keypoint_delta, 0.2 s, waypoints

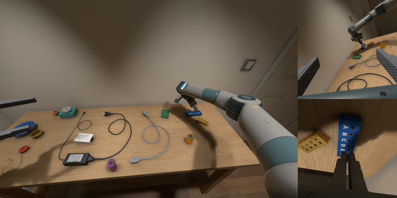R 377 599 647, 58 81 7, -13 0 99, 5. L -469 308 308, 88 7 46, 43 25 -86, 128. Base. Camera 1452, 0 61 79, 100 0 0

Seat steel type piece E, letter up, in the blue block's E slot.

R502506500498501505499501495 L500501501499499499499499499 B500499500
